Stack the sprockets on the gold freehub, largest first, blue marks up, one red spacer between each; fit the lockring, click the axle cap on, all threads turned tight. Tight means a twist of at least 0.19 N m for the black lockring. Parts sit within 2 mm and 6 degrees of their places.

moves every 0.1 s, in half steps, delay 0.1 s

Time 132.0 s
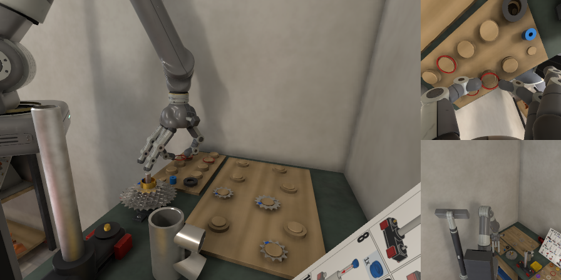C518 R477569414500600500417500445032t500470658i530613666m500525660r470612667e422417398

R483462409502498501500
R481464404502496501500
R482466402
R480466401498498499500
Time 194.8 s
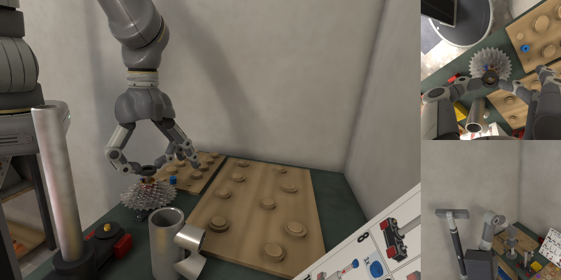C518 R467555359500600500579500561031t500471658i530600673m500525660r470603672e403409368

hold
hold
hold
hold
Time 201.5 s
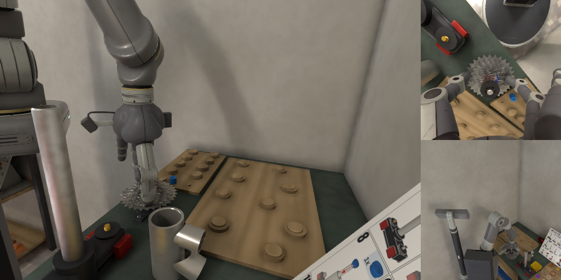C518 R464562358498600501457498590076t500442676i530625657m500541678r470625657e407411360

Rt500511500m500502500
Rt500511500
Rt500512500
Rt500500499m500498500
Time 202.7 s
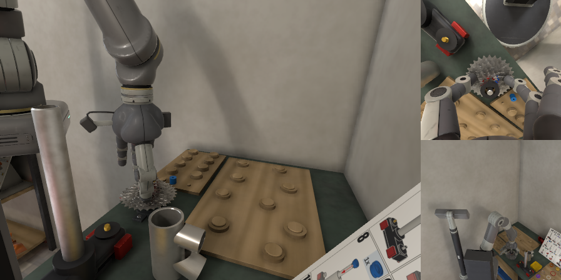C518 R464561358498600501457499590060t500456676i530612667m500539678r470613666e407411360

hold
hold
hold
hold
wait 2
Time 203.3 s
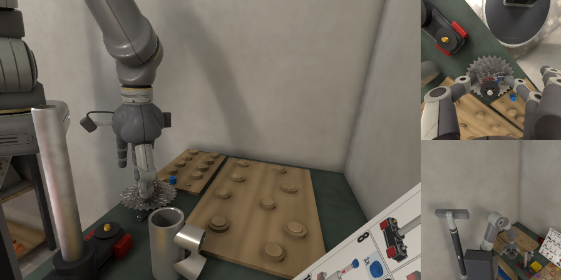C518 R464561358498600501457499590060t500456675i530608669m500539678r470609669e407411360

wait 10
R499504497500522500500
R499504497500548500500
R499502497501574498500
R503502499499594497500t500503500i500499501m500490498
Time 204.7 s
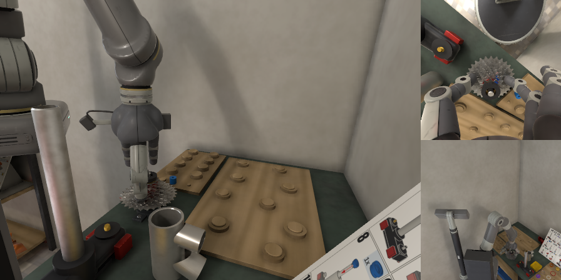C518 R463562358498600501480498598059t500457675i530608669m500540678r470609669e407411361

R506502497498604499500t500504500i500496502m500488498r500499501
R507502495498608499500t500504500i500494504m500486498r500497502
R510500490499608497500t500504499i500492504m500484497
R524498481497610494500i500493504
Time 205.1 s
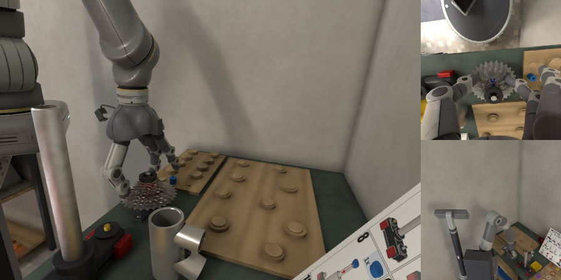C518 R460562361497600503552499585058t500461675i530604672m500542678r470608670e407411364

R534498470494614494500t500502500i500494503r500497502
R505504491502496501500i500495502r500496502 B500500500
R505504482501472498500
Ri500498501
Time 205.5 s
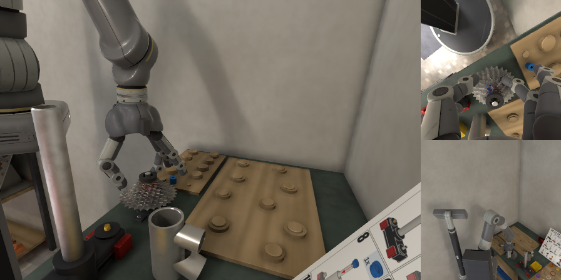C518 R459562364496600505575499566048t500463675i530596675m500535677r470603673e407410366

R499500493496508498500r500497501
Rr500496502
Rr500496502
Rr500496502
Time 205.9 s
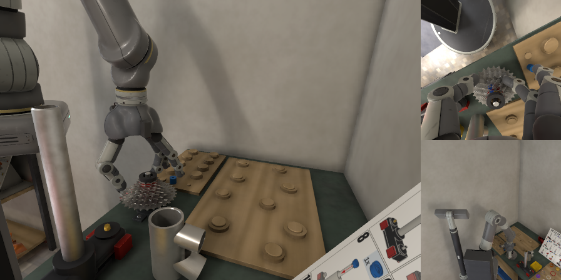C518 R459563364496600506575499566050t500463675i530595676m500536677r470599674e407410366

hold
R500502491r500498501
Rr500498501
hold
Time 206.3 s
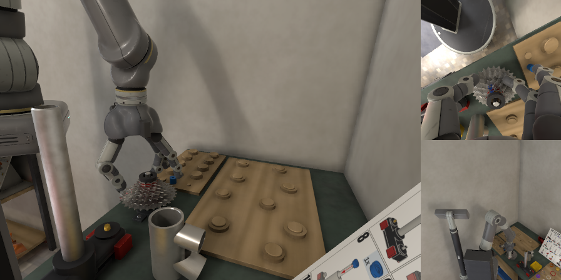C518 R459563364496600505576499565050t500463675i530595676m500536677r470596676e407410367

R498502490r500499500
hold
hold
hold
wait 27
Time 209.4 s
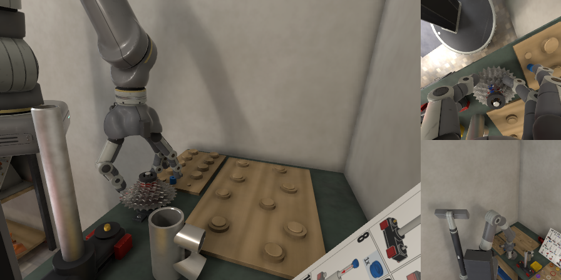C518 R459563364497600505576499565050t500463675i530595676m500537677r470595676e407410367

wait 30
R499502497500500500500
hold
Rm500491499
R496502495
R498502499500500500500
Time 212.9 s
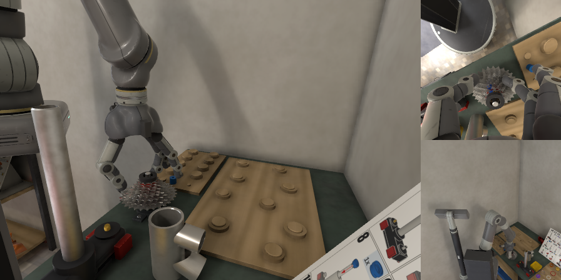C518 R459563364497600506575499566048t500463675i530595676m500535677r470595676e407410367

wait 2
R496502495
hold
Rt500499500i500502499m500495499r500503499
Rt500494501i500514493m500503500r500514493
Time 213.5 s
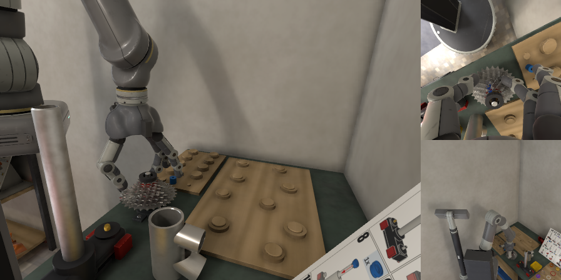C518 R459562364497600506575498566047t500463675i530595676m500533677r470595676e407410367

Rt500489501i500523486m500511501r500524485
Rt500488501i500521486m500514501r500522485
Ri500515488m500514501r500515489
Ri500510492m500511500r500509493
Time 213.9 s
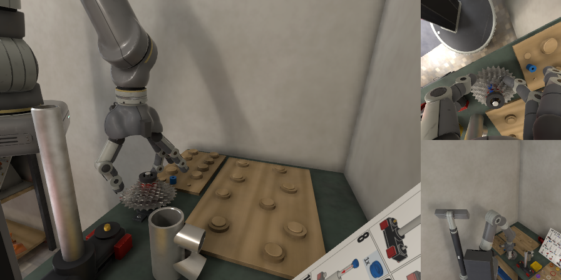C518 R459562364497600506575499566063t500455676i530615665m500541678r470616664e407410367

Rm500508500
Rm500501500
R496496498498502499500m500498500
R497490494495504497500m500497500
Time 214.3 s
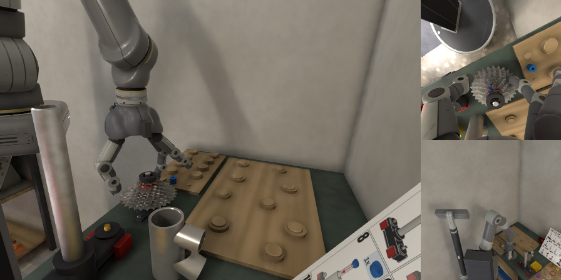C518 R459563364497600506575499566077t500451676i530625657m500551678r470625657e407410367

R497482494491504495500
R497474496491502495500
R502472496495500497500m500499500
R509478491
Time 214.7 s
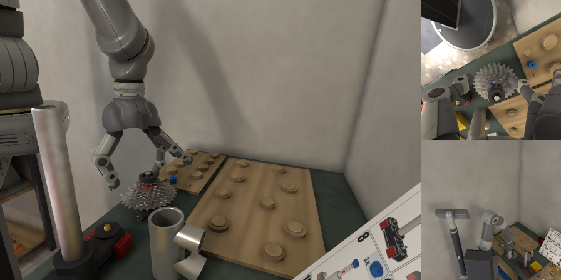C518 R459559363500600500577500564075t500451676i530625657m500548678r470625657e401408371

R519488485t500502500m500498500
R528496481t500505499i500496503m500493499r500498502
R528502481t500505500i500500501m500495500r500500499
R525506484t500503500r500499500
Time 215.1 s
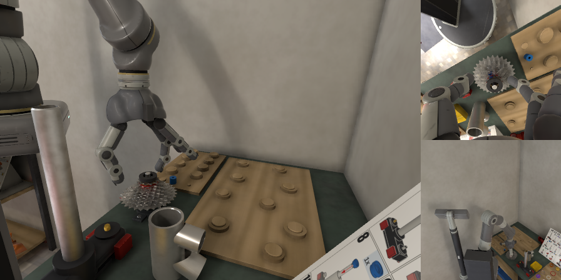C518 R463555361500600500577500564071t500452676i530624657m500546678r470624657e401408370

R516506488t500506500i500496503m500492500r500498502
R506504494t500501500i500501499m500498500r500503497
Rt500505499i500499501m500494499r500504497
R498502499t500501500i500503498m500501500r500505496
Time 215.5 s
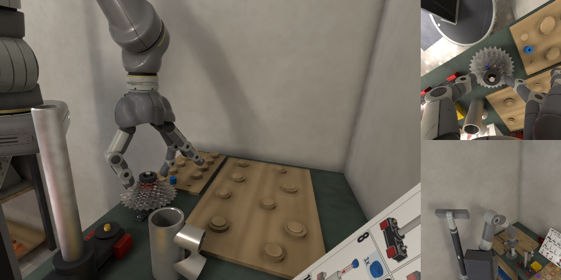C518 R467556358499600500577501564059t500457676i530621659m500539678r470620661e405409368

hold
hold
Rt500499500r500502498
hold
hold
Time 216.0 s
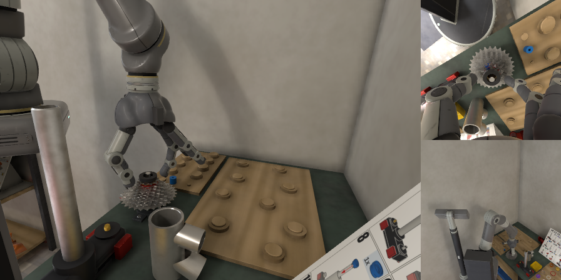C518 R467556358500600500576500564059t500457676i530625657m500540678r470623659e405409368

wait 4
R496500503t500503500m500497500r500502498
R496500507t500505500m500496500
R497500505m500496500
Rt500505500m500496500
Rt500501500m500498500
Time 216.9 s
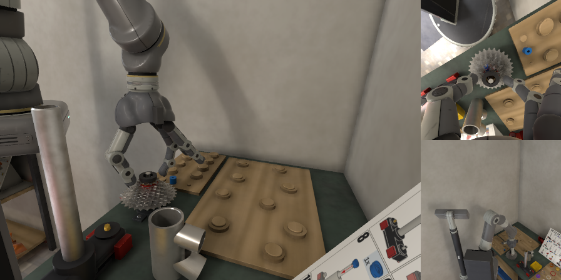C518 R467556359500600500576500564053t500461676i530625657m500537678r470622659e405409369

Rt500504499i500498502m500494499r500501499
Rt500501500i500500499m500499500r500503497
Rt500504499i500499501m500495499r500501499
Rt500501500i500501499m500499500r500503497
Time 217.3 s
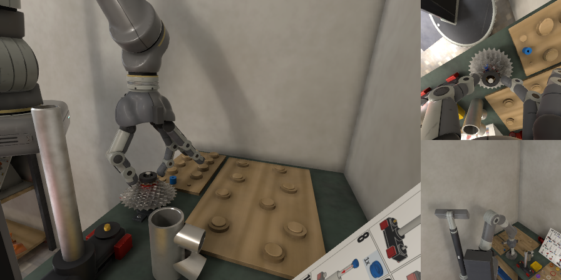C518 R467556359500600500576500564045t500464675i530622659m500532677r470621660e405409369

Rt500499501m500501501
Rt500503501m500498501r500504496
Rm500496501
Rt500505500
R498500499t500505500m500495500
Rt500505500
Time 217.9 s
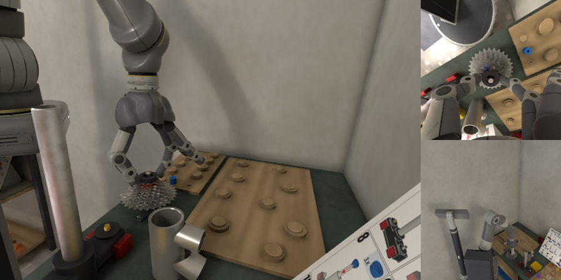C518 R467556359500600500576500564038t500467676i530622659m500529678r470620661e405409369

Rt500502500m500497499
Rt500504499i500500499m500492498r500502498
Rt500507497i500496503m500488496r500498502
R496500498501504498500i500492506m500488496r500494504
R496500498501522498500t500509498i500493505m500487496r500493505
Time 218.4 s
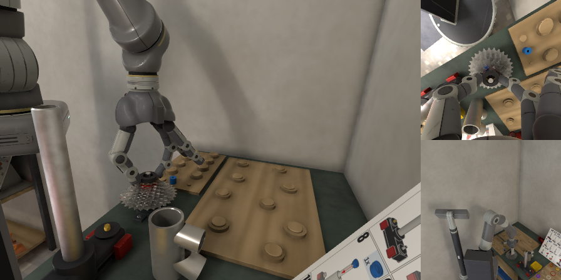C518 R467556359500600500577500564034t500470676i530618663m500527678r470618662e405409369

R496500498500544500500t500508498i500496503r500493505
R498500499500570500500i500499500r500492505
R498500499500590500500i500501499r500492505
R498500499500598500500r500492505
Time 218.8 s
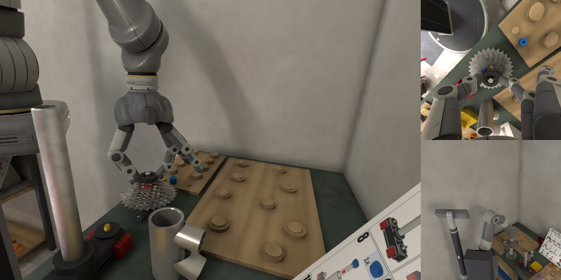C518 R467556359500600500593500536033t500471676i530607671m500527678r470610669e405409370

R498500499500600500500i500503498r500493504
R498500499500600500500
R498500499500600500500
R498500499500600500500r500497501
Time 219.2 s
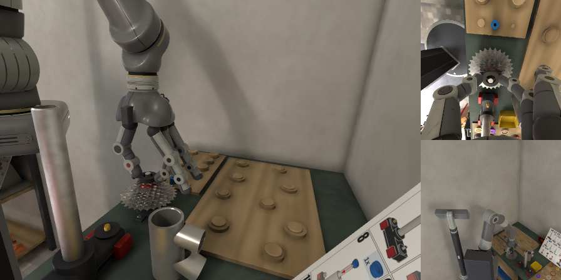C518 R467556359500600500592500462033t500471676i530604673m500527678r470601674e405409371

R498500499498600499500
R498500499498600499500r500497501
R498500499501600498500r500496501
R498500499501598498500
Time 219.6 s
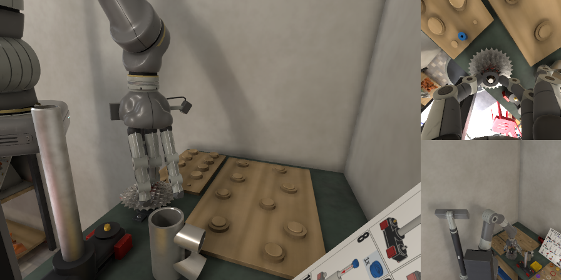C518 R467556359499600499539500408033t500471676i530604673m500527678r470597675e406409373

R498500499500598500500
R498500499500600500500
R498500499500600500500
R498500499500600500500e512504504
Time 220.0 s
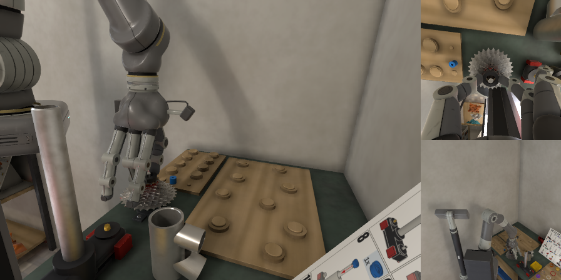C518 R467556359500600500464500407033t500471676i530604673m500527678r470594676e406409375

R498500499500600500500
R498500499500600500500
R498500499500596500500
R498500499498578499500
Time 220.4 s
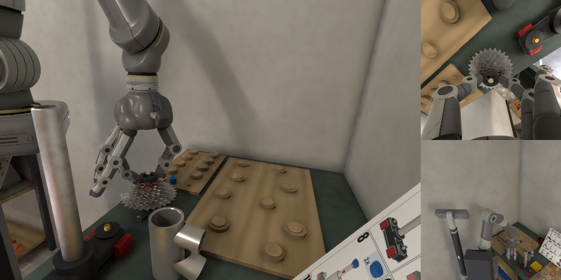C518 R467556359500600501409500458033t500471676i530604673m500527678r470594676e406409376

R498500499498556499500t500506498i500503498m500490497
R498500499500532500500t500502499i500501499m500497499
R498500499500514500500t500499500i500501500m500501500
Rt500498500m500502500
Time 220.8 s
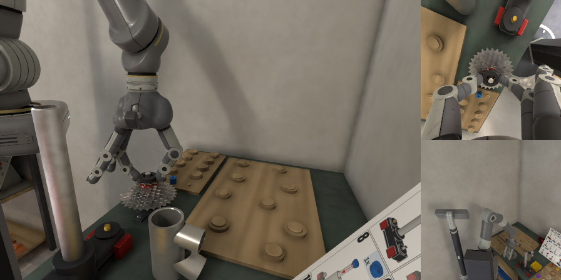C518 R467556359500600500400500502034t500470676i530603673m500527678r470594676e406409377

Rt500497500i500502499m500503500
Rt500495500m500504500
Rt500496500i500510493m500504500r500514493
Rt500498500i500510493r500517491
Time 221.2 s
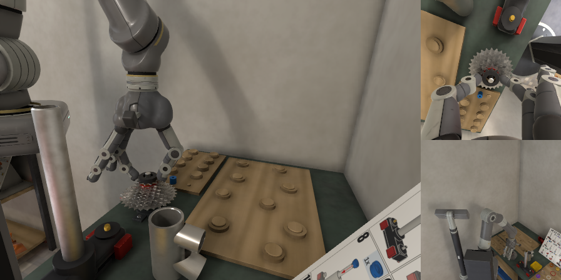C518 R467556359500600500400500503040t500467676i530605672m500531678r470594676e406409377

Ri500515489r500520488
R498502499r500514490
R498504499i500509492r500511492
Rr500507495
